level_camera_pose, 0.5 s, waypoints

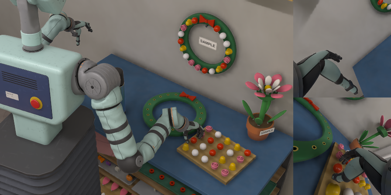R 200 1289 1320, 14 99 -3, 88 -11 46, 40, tips 13 13 105, 20 65 106, 5 65 105. L -293 1051 1757, 14 97 22, -53 26 -81, 81, tips 13 10 103, 18 -89 104, 3 -90 105. Base. Camera 2021, 0 63 78, 100 0 0
R550822580514599497588489546040t500500500i500500500m500500500 L427763689514597522447526419081t500500500i500500500m500500500 B500500500

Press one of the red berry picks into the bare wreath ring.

R550823580514599497588489546022t500508500i500489500m500490500
